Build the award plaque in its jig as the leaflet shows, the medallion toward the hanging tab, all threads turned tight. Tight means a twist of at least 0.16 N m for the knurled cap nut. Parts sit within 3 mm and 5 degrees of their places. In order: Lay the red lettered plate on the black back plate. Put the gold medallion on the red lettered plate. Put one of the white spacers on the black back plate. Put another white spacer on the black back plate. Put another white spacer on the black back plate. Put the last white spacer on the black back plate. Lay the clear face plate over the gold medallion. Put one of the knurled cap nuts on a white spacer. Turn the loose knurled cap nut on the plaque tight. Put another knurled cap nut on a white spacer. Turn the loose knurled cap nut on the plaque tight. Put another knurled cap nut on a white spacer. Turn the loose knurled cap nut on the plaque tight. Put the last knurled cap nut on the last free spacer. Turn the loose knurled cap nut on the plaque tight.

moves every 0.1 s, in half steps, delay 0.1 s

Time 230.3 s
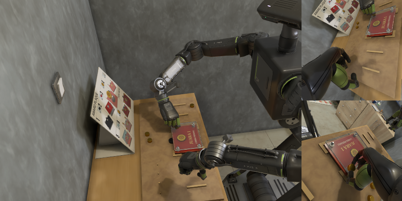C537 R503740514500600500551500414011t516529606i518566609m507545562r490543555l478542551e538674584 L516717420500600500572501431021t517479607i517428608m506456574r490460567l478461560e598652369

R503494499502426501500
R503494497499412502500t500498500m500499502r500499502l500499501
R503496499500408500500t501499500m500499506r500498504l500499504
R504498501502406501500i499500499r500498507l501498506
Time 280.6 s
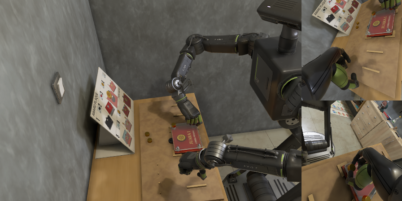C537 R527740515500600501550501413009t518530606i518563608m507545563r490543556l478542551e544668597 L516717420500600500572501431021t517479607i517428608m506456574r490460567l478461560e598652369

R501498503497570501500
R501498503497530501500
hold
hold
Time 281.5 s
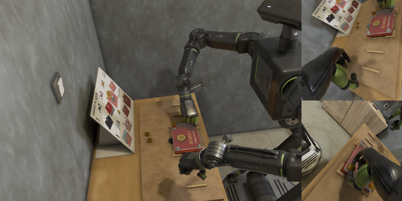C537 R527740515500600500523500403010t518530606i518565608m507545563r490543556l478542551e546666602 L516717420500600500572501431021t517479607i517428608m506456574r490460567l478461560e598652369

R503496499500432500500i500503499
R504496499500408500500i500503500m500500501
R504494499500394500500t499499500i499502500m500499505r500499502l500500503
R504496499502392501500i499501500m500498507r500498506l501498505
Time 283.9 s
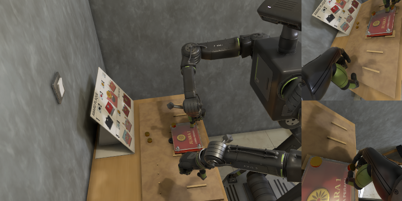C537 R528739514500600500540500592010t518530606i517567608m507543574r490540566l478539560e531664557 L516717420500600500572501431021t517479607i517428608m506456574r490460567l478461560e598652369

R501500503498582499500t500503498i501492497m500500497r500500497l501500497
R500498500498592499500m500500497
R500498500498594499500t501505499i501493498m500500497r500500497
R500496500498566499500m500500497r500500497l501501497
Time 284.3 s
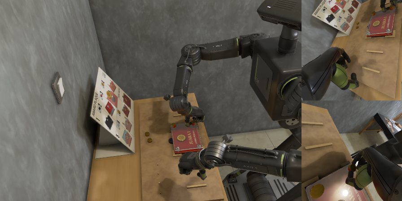C537 R528740515499600500588500548009t517530606i518564607m507543571r490540563l479539557e532668564 L516717421500600500572501431021t517479607i517428608m506456574r490460567l478461560e598652369

R502498501500528500500m500500497
R502498501t500504498m500500497r500500497
Rm500500497r500501497l500500498
Rt500505498i501493497m500500497l500500498
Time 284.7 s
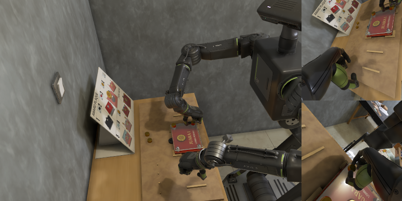C537 R528739515500600501593500536008t518530606i518563608m507543567r490540560l479540554e533669566 L516717420500600500572501431021t517479607i517428608m506456574r490460567l478461560e598652369

R502498501498500499500t500510495i502488494l500501498
Rt501517492i503482490m500501498r500501499l500501499
R502498501500510500500t502518491i504481489m500501498r500501499l500501499
R501498503500524500500t502519490i503480488l500501499
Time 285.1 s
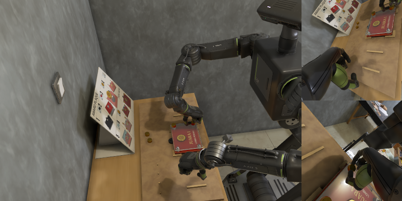C537 R528739514500600500594500534008t518530606i521563608m507544564r490541558l479541552e533669567 L516717420500600500572501431021t517479607i517428608m506456574r490460567l478461560e598652369

R499498504500532500500m500501498r499501499
R499498502500532500500r499501499
R500498500499534502500l500500499
R501498503499536502500
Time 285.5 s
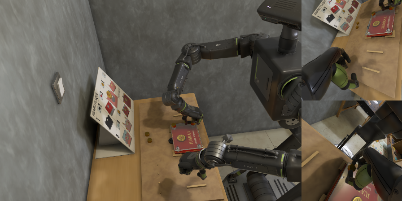C537 R528739514500600500600500509008t519531606i518563608m507545563r490542557l478542551e534670571 L516717420500600500572501431021t517479607i517428608m506456574r490460567l478461560e598652369

R499498502498534499500
R499498502498534499500
R501498503500534500500e507494525
R501498503500534500500
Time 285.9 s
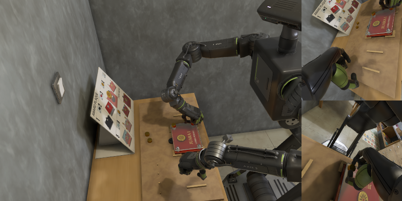C537 R528739514500600500599500483008t519531606i518563608m507545563r490542556l478542551e535670577 L516717420500600500572501431021t517479607i517428608m506456574r490460567l478461560e598652369

R499498502500534500500
R501498503499534502500
R501498503499534502500
R499498502500534500500
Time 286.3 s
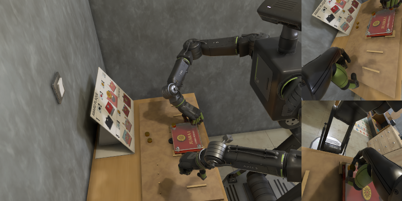C537 R527739514500600500591500458008t519531606i518563608m507545563r490542556l478542551e537670584 L516717420500600500572501431021t517479607i517428608m506456574r490460567l478461560e598652369

R499498502498534499500
R501498503498534499500
R501498503500524500500
hold
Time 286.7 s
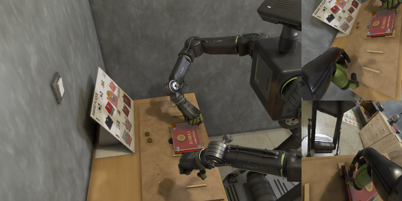C537 R527739514500600500579500439008t519531606i518563608m507545563r490542556l478542551e539670589 L516717420500600500572501431021t517479607i517428608m506456574r490460567l478461560e598652369

hold
Rt500519490r500501499
R501498503499512502500
R501500503499526502500
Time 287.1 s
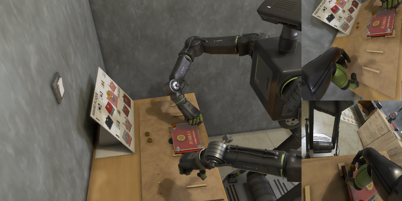C537 R527739514500600500576500435008t518531606i518563608m507545563r490543556l478542551e540670590 L516717420500600500572501431021t517479607i517428608m506456574r490460567l478461560e598652369

R499500502500534500500
R499500502500536500500
R499500502500536500500
R499500502500536500500
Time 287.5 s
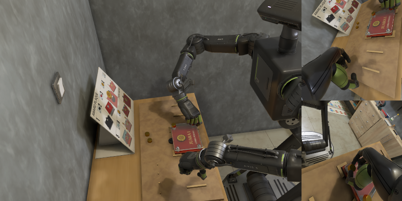C537 R528740514500600500557500418008t518531606i518563608m507545563r490543556l478542551e543669596 L516717420500600500572501431021t517479607i517428608m506456574r490460567l478461560e598652369

R499500502498536499500
R499500502499534502500
R500500500500524500500
R500500500500510500500
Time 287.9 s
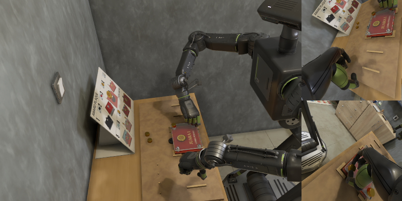C537 R528740514500600500537500407009t517531606i518563608m507545563r490543556l478542551e545668600 L516717420500600500572501431021t517479607i517428608m506456574r490460567l478461560e598652369

hold
hold
R500500500500504500500
R499500502500512500500
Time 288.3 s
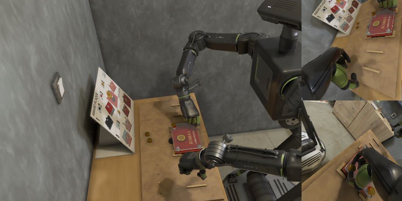C537 R528740514500600500535500406009t517531606i518563608m507545563r490543556l478542551e546667600 L516717420500600500572501431021t517479607i517428608m506456574r490460567l478461560e598652369

R499500502500518500500
R499500502500520500500
R499500502500518500500
R497500501499512502500
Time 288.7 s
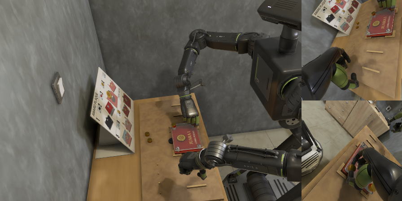C537 R528740515500600500522500402009t516531606i518563608m507545563r490543556l478542551e547666602 L516717420500600500572501431021t517479607i517428608m506456574r490460567l478461560e598652369

hold
hold
R502498501500500500500
hold
hold
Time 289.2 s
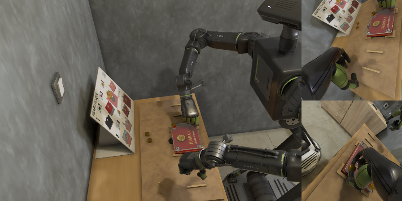C537 R528739515500600500520500402009t516531606i518563608m507545563r490543556l478542551e547666603 L516717420500600500572501431021t517479607i517428608m506456574r490460567l478461560e598652369

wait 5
Rt503516492i503482489
Rt501507497i501492496
Rt500499500i499500500
Rt499497500i499503500
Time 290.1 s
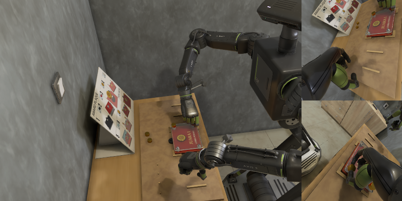C537 R528739514500600500520500402009t517530606i519563608m507545563r490543556l478542551e547666603 L516717420500600500572501431021t517479607i517428608m506456574r490460567l478461560e598652369

Rt499495501i499505500
Rt500494500i499506499m500499504r500498504l500499503
Rm500498507r500499503
Rt501499500i499502500m500499508r500498507l501498506
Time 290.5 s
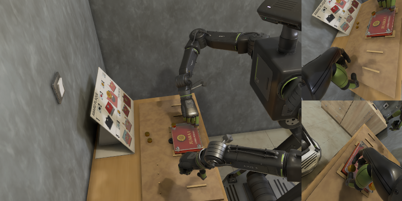C537 R528739514500600500520500402017t516525607i517569608m507545565r490542558l478541552e547666603 L516717420500600500572501431021t517479607i517428608m506456574r490460567l478461560e598652369

Rt501501500m500499507l501499503
Ri500499500m500500505r500500504
Rr500500502l500500502
Rr500500502
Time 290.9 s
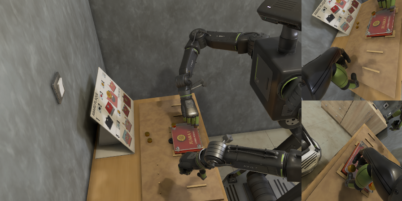C537 R528739514500600500520500402016t517525607i517569608m507543573r490541564l478540556e547666603 L516717420500600500572501431021t517479607i517428608m506456574r490460567l478461560e598652369

hold
Rr500500502l500500502
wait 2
R499500502500498500500r500499500l501500501
R497500503500496500500
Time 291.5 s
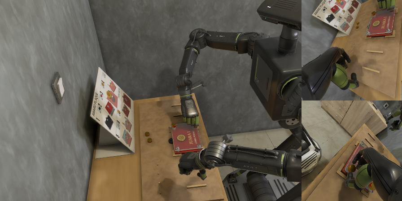C537 R528740514500600500521500402016t517525607i517569608m507543574r490541566l478539559e547666603 L516717420500600500572501431021t517479607i517428608m506456574r490460567l478461560e598652369

R497500501502478501500
R502496501502456501500
R502494501500428500500
R502494501500402500500
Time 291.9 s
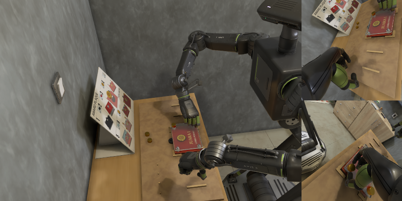C537 R527739515499600500551501414016t517525607i517569608m507543574r490540566l479539560e544668597 L516717420500600500572501431021t517479607i517428608m506456574r490460567l478461560e598652369

R503496499500388500500
R505496497502384501500
R504498499502384501500
R504500501502382501500
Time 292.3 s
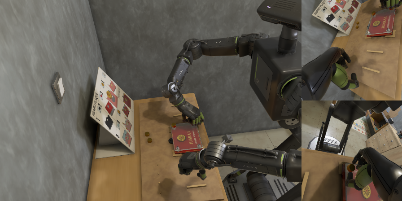C537 R527739514500600499599500483016t517525607i517569608m507543574r490540566l479539560e535670578 L516717420500600500572500431021t517479607i517428608m506456574r490460567l478461560e598652369

R503502503502386501500
R503502503503390503500
R503502503501422503500
R503500503502468501500
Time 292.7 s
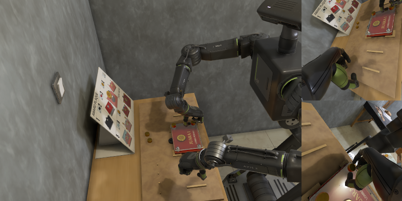C537 R528739514500600499584500555016t517525607i517569608m507543574r490540566l479539560e532669564 L516717420500600500572501431021t517479607i517428608m506456574r490460567l478461560e598652369

R501498504
hold
Rt500504500i500496500
Rt501505500i501495500
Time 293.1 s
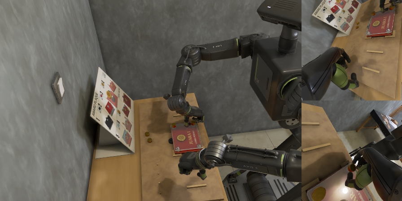C537 R527739514500600500582500557015t517525607i517568608m507543574r490540566l479539560e532668563 L516717420500600500572501431021t517479607i517428608m506456574r490460567l478461560e598652369

R502500501499502502500i501495500
R502500501499504502500i500495500
R501498503500506500500i500500499
R501498503500520500500t499497499i500499499
